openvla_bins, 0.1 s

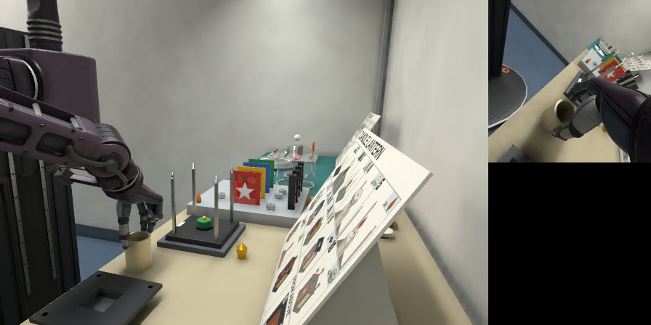R -202 135 583, -2 98 20, 21 -19 96, 58, tips 13 4 105, 20 74 105, 6 74 106, -8 34 55, -18 33 50. Base. Camera 287, 2 -98 -20

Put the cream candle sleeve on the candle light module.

128 130 128 128 128 128 182 128 128 128 128 128 128 128 128 128 128 128 128 128 128 128 128 128 128
